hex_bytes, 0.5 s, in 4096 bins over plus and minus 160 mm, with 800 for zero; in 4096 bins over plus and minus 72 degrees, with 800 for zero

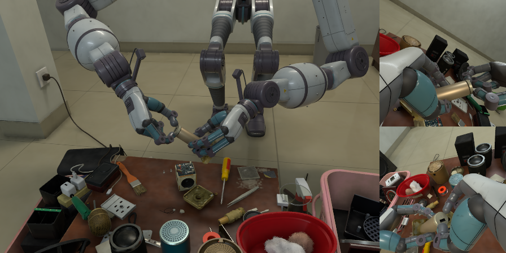R -59 448 695, 78 62 7, -14 28 -95, 13, tips 24 34 134, 26 79 135, 8 56 78. L -4 481 694, -90 44 -3, -3 0 100, 24, tips 21 -34 153, 30 -80 154, 5 -77 154. Camera 648, -2 53 85, 100 4 0

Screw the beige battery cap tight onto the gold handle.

80A7DA801808823CDEFFF8008008008008008008008008007FE7FD7FD800800800ECB8107FF7FE800800800800800800
